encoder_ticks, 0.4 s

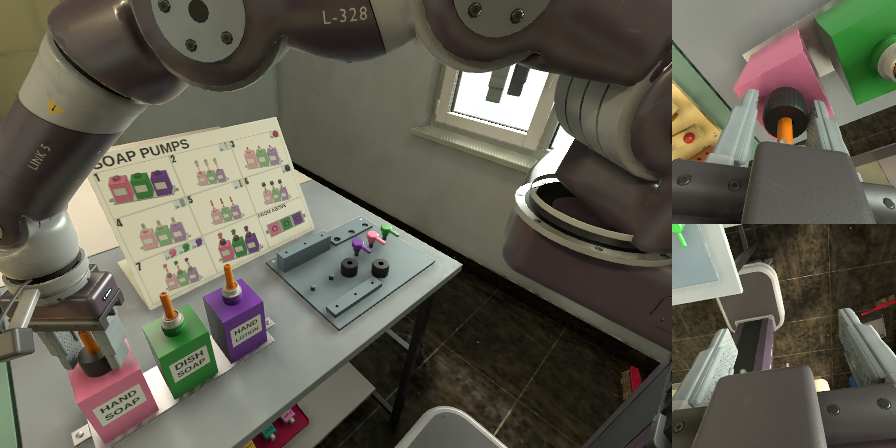R joints 17 4 17 119 0 40 -16, 349 -274 362, 0 -1 -100, 0 -100 1, 94. L joints 45 69 17 48 0 46 -85, 433 565 123, 0 0 -100, -65 -76 0, 46. Torso joints 860. Base. Camera 35 536 519, 59 -59 -55, -68 -73 5
2237,2088,2242,3404,2044,2505,1862,94,2562,2829,2240,2599,2044,2571,1080,46,860,0,0,2048

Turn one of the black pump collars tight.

2237,2088,2242,3404,2044,2505,1862,94,2561,2826,2243,2602,2043,2565,1645,46,860,0,0,2048
